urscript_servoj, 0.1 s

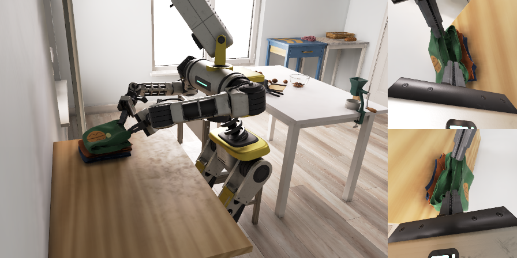R joints -40 46 39 112 -71 65 -157, 330 -365 101, 54 65 -53, 37 38 85, 4. L joints 80 -18 -113 98 -162 65 5, 316 -262 100, 54 -61 -57, -38 43 -82, 3. Torso joints 343. Base. Camera 713 1041 710, -44 -80 -41, -88 47 3
servoj([-0.7027, 0.8037, 0.6839, 1.9551, -1.2356, 1.1409, -2.7363]) # right
rq_move(247) # right
servoj([1.3969, -0.3167, -1.9662, 1.7065, -2.8203, 1.1342, 0.0834]) # left
rq_move(248) # left
set_torso([0.343])
set_base([0.000, 0.000, 0.0000])

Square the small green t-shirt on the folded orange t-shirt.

servoj([-0.6989, 0.7957, 0.6756, 1.9454, -1.2378, 1.1359, -2.7484]) # right
rq_move(248) # right
servoj([1.3893, -0.3165, -1.9741, 1.7042, -2.8269, 1.1360, 0.0879]) # left
rq_move(242) # left
